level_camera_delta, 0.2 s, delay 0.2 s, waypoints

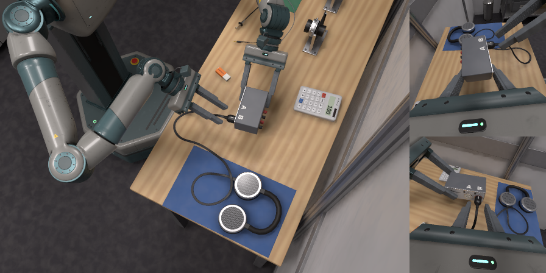R -34 1074 517, 73 64 -24, -32 0 -95, 41. L 76 1097 573, -23 68 -69, -95 0 32, 75. Camera 1213, -7 92 38, 100 8 0

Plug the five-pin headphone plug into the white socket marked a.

R524520492500501500497 L500499500499500500490
